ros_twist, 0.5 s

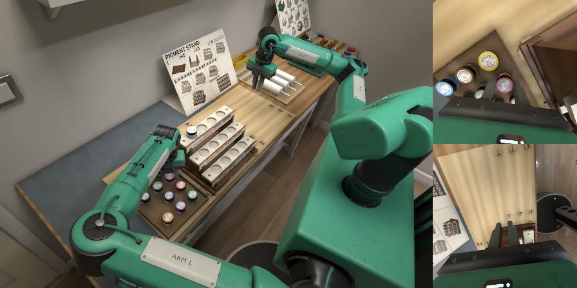R 451 -480 220, 0 1 -100, -98 20 0, 14. L 573 -12 47, 0 1 -100, -79 -61 0, 37. Camera 217 407 832, 27 -62 -74, -87 -48 8

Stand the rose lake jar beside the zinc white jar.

right_twist: {linear: {x: 0.000, y: 0.000, z: 0.000}, angular: {x: 0.00, y: 0.00, z: 0.00}}
right_gripper: {position: 0.014}
left_twist: {linear: {x: -0.001, y: -0.007, z: 0.188}, angular: {x: 0.00, y: 0.00, z: 0.01}}
left_gripper: {position: 0.027}
